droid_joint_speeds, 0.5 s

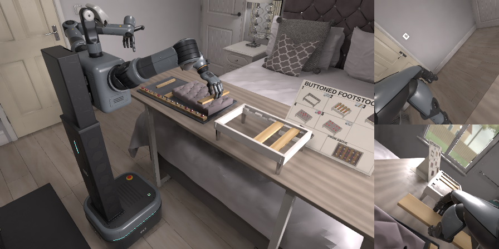R joints 117 84 -127 125 78 -95 149, 502 -380 145, 3 -10 -99, -3 -99 10, 34, tips 17 22 123, 26 73 125, 6 73 125, -15 72 121. L joints 91 99 -85 122 72 -98 111, 524 416 241, 1 1 -100, -32 -95 -1, 96, tips 17 13 122, 29 -101 125, 6 -107 124, -18 -107 121. Torso joints 623. Base. Camera -467 -1115 767, 59 58 -56, 69 -72 -2

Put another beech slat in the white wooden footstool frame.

[-0.12, 0.59, -0.01, -0.10, -0.46, 0.04, -0.57, 0.80, 0.000, 0.000, 0.000, 0.000, 0.000, 0.000, 0.000, 0.000, 0.000, 0.000, 0.000, 0.000, 0.00, 0.00, 0.00, 0.00, 0.00, -0.01, 0.00, 0.00, 0.000, 0.000, 0.000, 0.000, 0.000, 0.000, 0.000, 0.000, 0.000, 0.000, 0.000, 0.000, -0.002, 0.000, 0.000, 0.000]
